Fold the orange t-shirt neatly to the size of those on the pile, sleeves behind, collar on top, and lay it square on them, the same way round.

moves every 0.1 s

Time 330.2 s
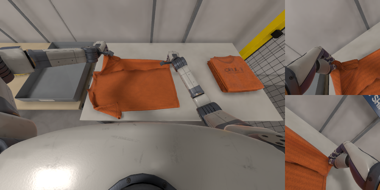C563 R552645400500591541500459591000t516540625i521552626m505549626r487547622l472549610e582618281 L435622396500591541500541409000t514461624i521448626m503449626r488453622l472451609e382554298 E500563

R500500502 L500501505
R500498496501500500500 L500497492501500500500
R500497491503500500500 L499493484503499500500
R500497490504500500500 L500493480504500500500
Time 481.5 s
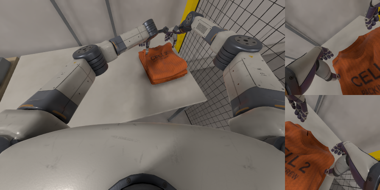C563 R551619420497600505450494586070t515504624i521589626m504589625r488590622l473590609e579561318 L504620404498600506528506404070t515495625i521411625m504411625r487410622l473409608e449571320 E500563

R498506502 L501505503e504498501
R499505501 L500506503e503498501
R497505501501500500500 L501505503501500500500e503497501
R498505501 L500505503
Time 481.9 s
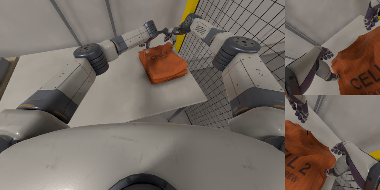C563 R550621420496600506451493587070t515504624i521589626m504589625r488590622l473590609e579562318 L504621405498600507529507404070t515495625i521411625m504411625r487410622l473409608e450570320 E500563

R498506501501501500500 L500505502501499501500
R499506501 L501506502
R499506500 L501506501
R499506500500500501500 L500506501501500500500
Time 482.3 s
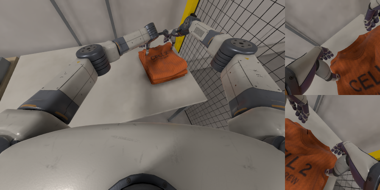C563 R549624421496600507452492587070t515504624i521589626m504589625r488590622l473590609e578564318 L504624406497600507529508405070t515495625i521411625m504411625r487410622l473409608e452570320 E500563

R499506500 L501506500
R499506500 L501507500
R500506500501500500500 L501507500500499500500
R500506499 L501506500
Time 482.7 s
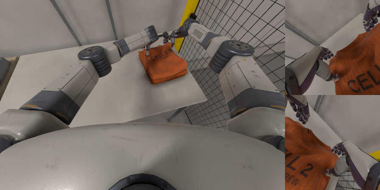C563 R549626421496600508451491587070t515504624i521589626m504589625r488590622l473590609e578565318 L504626406497600508530508405070t515495625i521411625m504411625r487410622l473409608e453571320 E500563

R500507499 L501506500
R500506499 L500506500501500500500
R499506499 L500506499
R500506499501500500500 L500506499
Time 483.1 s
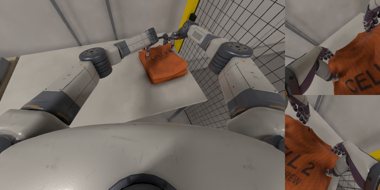C563 R549628420496600508451491587070t515504624i521589626m504589625r488590622l473590609e578566318 L504628406497600509530509405070t515495625i521411625m504411625r487410622l473409608e454573319 E500563

R500506499 L501506499
hold
Lt500501499
hold
